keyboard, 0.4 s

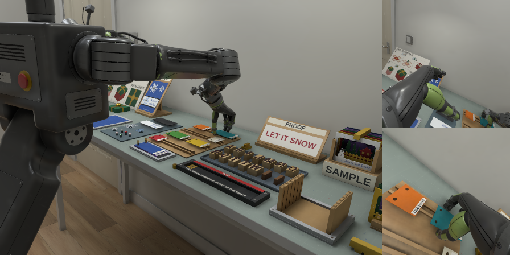R 142 384 1216, 1 100 1, 72 -1 70, 61, tips 15 8 125, 24 85 126, 7 85 126, -10 40 66, -21 39 59. L -261 55 1263, 85 51 8, -6 26 -96, 96, tips 15 12 123, 21 -106 124, 4 -106 125, -13 -107 122, -28 -104 102. Base. Camera 1229, 1 30 96, 100 -4 0

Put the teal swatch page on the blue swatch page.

R> f5
